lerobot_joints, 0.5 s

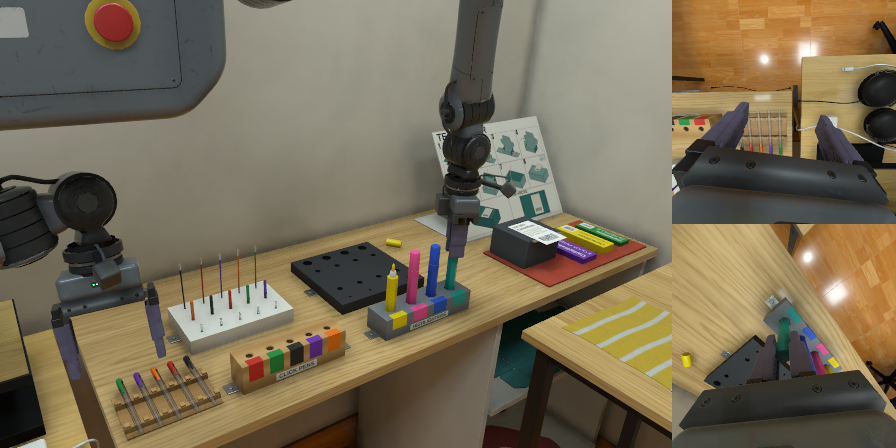R joints -8 101 -64 93 -18 8 23, 148 -660 135, -1 0 -100, -93 35 1, 19. L joints -25 21 -68 127 -10 -101 76, -11 -14 170, -24 -6 -97, 4 100 -7, 94. Torso joints 584. Base. Camera -661 -22 624, 83 -38 -40, -41 -91 2
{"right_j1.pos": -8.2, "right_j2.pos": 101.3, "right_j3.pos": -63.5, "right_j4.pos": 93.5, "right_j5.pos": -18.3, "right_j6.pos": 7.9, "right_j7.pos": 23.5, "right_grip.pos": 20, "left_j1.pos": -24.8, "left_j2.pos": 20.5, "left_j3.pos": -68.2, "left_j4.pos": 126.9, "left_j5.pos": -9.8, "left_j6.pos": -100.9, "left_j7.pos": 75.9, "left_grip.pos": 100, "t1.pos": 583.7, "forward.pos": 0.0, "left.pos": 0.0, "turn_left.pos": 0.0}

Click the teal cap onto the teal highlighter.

{"right_j1.pos": -8.3, "right_j2.pos": 101.6, "right_j3.pos": -64.2, "right_j4.pos": 93.9, "right_j5.pos": -16.8, "right_j6.pos": 7.8, "right_j7.pos": 23.7, "right_grip.pos": 31, "left_j1.pos": -24.8, "left_j2.pos": 20.5, "left_j3.pos": -68.3, "left_j4.pos": 127.0, "left_j5.pos": -9.8, "left_j6.pos": -101.0, "left_j7.pos": 75.9, "left_grip.pos": 100, "t1.pos": 583.5, "forward.pos": -0.1, "left.pos": 0.0, "turn_left.pos": 0.0}
